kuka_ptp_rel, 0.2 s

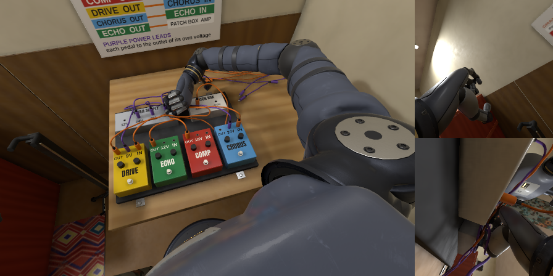R joints 70 47 -91 69 -21 85 -4, 512 -156 67, 25 90 -35, -96 29 5, 0, tips 16 38 105, 18 57 109, 7 45 63, -10 43 56, -22 42 51. L joints -1 65 -13 139 153 49 -98, 519 286 229, 87 0 -50, -50 0 -87, 33, tips 15 -13 110, 15 -80 110, 7 -43 74, -10 -40 66, -21 -39 60. Torso joints 655. Base. Head -36 58. Camera 103 -40 532, 43 -31 -85, -59 -81 0

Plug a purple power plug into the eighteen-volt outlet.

R: PTP_REL {A1 1.03, A2 1.38, A3 0.38, A4 2.56, A5 0.01, A6 -0.67, A7 1.54}
R: SET_thumb({thumb_x -2.4, thumb_y -18.0, thumb_z 12.6})
R: SET_index({index_x -4.0, index_y 17.8, index_z 12.0})
R: SET_middle({middle_x 0.0, middle_y -1.0, middle_z 5.1})
R: SET_ring({ring_x 0.1, ring_y -0.2, ring_z 3.2})
R: SET_little({little_x 0.6, little_y -2.0, little_z 2.1})
L: PTP_REL {A1 -0.74, A2 0.30, A3 0.59, A4 0.39, A5 -0.25, A6 0.09, A7 0.38}
L: GRIP(34.0)
